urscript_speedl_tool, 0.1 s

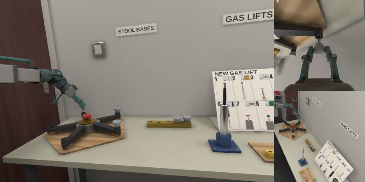R -357 234 993, 46 81 35, -61 0 79, 37. Base. Camera 343, -1 17 98, 100 7 0

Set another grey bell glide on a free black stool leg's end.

speedl(in_tool([0.032, 0.002, 0.039, 0.00, 0.00, 0.00]), a=5)
rq_move(253)
set_base([0.000, 0.000, 0.00])
